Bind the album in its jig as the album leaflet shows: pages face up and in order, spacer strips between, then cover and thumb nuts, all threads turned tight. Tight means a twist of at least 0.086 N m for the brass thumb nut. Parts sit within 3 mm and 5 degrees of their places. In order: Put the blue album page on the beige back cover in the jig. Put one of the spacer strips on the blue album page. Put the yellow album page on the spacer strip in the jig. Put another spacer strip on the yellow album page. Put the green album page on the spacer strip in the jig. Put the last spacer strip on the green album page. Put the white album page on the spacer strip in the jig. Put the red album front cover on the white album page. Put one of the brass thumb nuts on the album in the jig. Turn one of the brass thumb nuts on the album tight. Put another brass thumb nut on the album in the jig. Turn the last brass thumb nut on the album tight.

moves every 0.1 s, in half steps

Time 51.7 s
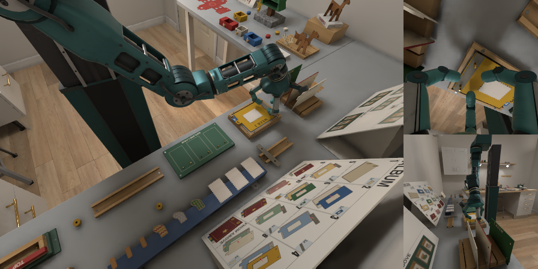C555 R563636379500600500418500443041t500471637i525515636m475515637e486588351

R480440487
R457450472
R448468463498500501500
R458482469
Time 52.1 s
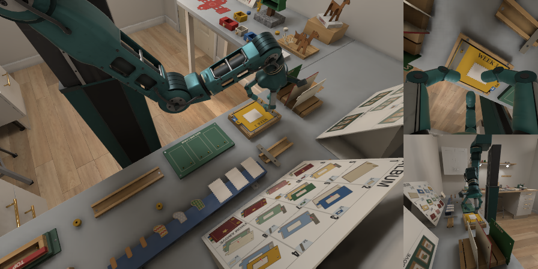C555 R556627375501600500418500443041t500471637i525515636m475515637e481592349

R473494482
hold
R499500498
hold
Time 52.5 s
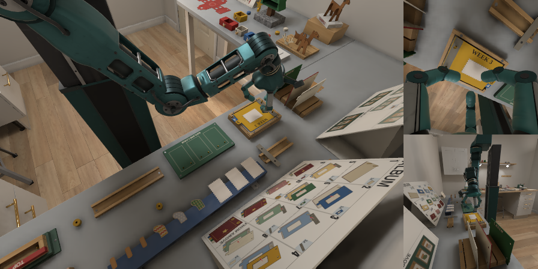C555 R553626372500600499418500443041t500471637i525515636m475515637e479593348

hold
Rt500498502i502501503m498501502
Rt500487510i512507511m488507511
Rt500470516i529517517m471517517
